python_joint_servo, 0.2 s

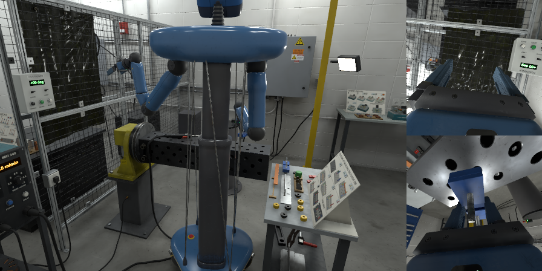R joints -13 -19 130 -20 -95 44, 380 -224 260, 34 -27 -90, 58 81 -2, 45. L joints 60 35 135 1 -105 0, 347 676 670, 46 78 -42, -86 50 0, 94. Torso joints 769. Base. Camera -1322 13 791, 95 4 -31, 4 -100 1
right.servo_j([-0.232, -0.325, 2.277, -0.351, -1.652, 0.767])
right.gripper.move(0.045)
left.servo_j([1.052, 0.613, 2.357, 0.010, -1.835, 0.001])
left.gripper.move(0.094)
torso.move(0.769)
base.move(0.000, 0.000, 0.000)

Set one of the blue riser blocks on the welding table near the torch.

right.servo_j([-0.431, -0.298, 2.243, -0.361, -1.648, 0.811])
right.gripper.move(0.035)
left.servo_j([1.055, 0.612, 2.356, 0.013, -1.833, 0.001])
